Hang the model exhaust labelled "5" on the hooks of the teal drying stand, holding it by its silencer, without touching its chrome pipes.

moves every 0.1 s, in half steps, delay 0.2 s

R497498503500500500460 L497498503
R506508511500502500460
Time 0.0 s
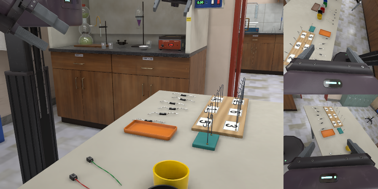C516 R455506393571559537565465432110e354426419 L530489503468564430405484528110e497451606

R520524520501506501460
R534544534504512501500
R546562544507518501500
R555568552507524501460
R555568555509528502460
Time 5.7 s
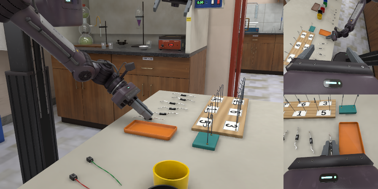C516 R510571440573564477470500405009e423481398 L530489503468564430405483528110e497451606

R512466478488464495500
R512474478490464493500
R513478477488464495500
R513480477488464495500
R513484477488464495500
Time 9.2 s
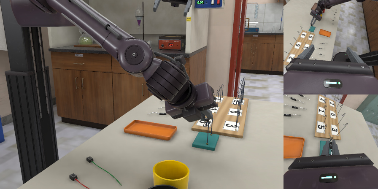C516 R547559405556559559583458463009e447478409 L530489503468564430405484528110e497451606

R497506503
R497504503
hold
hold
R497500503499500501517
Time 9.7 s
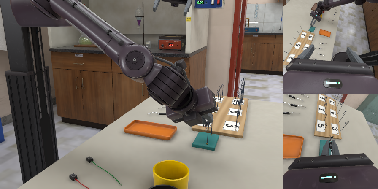C516 R547561405556558559583457463009e448481411 L529489503468564430405484528110e497451606

hold
hold
hold
R497498503500500500500
hold
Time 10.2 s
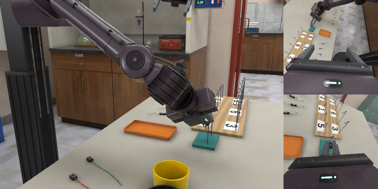C516 R547561405556559558583458463019e449481411 L530489503468564430405484528110e497451606

hold
R493490502
R490482499
R481466494
R470452489500502500500
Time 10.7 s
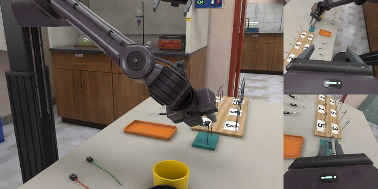C516 R547561405556559559583458463026e447479409 L530489503468564430405484528110e497451606

R458438484500508500500
R449428479500514500500
R445428478500516500500
R446436479500514500500
R458450484500510500500
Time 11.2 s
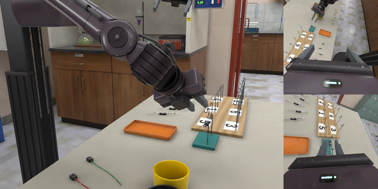C516 R539548400559559555580458458026e434466398 L530489503468564430405483528110e497451606

R472466489500506500500
R486482495
hold
R497496503
hold
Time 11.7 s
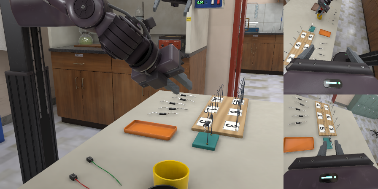C516 R529537396564559549576457451026e419458392 L530489503468564430405484528110e497451606

hold
hold
hold
hold
R497496503
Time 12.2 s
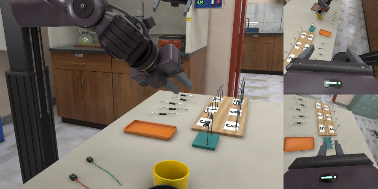C516 R529536396564559549576458451026e418458392 L530489503468564430405484528110e497451606

hold
hold
hold
hold
hold
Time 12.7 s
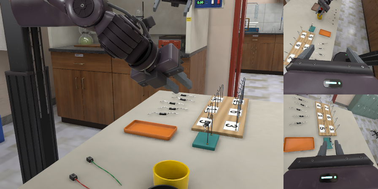C516 R529536396564559549576458452026e418458392 L530489503468564430405484528110e497451606

done
